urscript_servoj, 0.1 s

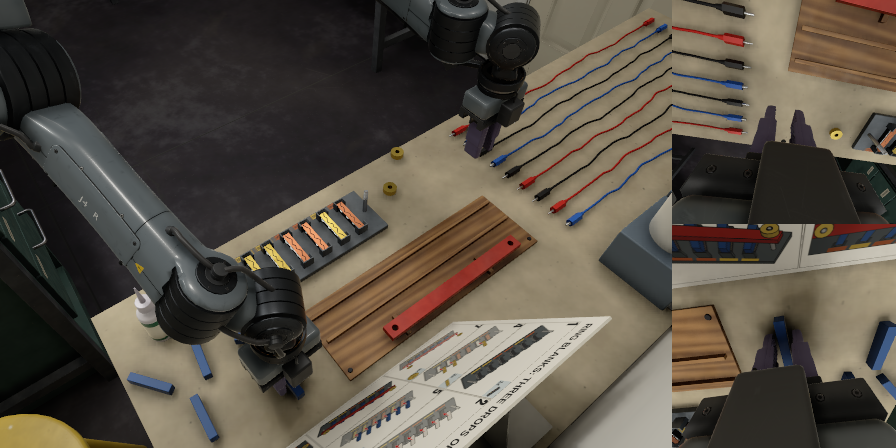R joints 30 7 -38 45 -45 -58 60, 491 -119 17, 1 0 -100, 21 -98 0, 22. L joints -16 -3 10 106 37 -90 -38, 309 340 105, 0 0 -100, 15 -99 0, 22. Torso joints 757. Base. Camera 747 -177 710, -53 28 -80, 47 88 0
servoj([0.5188, 0.1138, -0.6561, 0.7937, -0.7858, -1.0119, 1.0489]) # right
rq_move(196) # right
servoj([-0.2795, -0.0520, 0.1674, 1.8528, 0.6377, -1.5648, -0.6645]) # left
rq_move(196) # left
set_torso([0.757])
set_base([0.000, 0.000, 0.0000])

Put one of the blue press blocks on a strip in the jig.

rq_move(255) # right
set_base([0.000, 0.000, -0.0003])
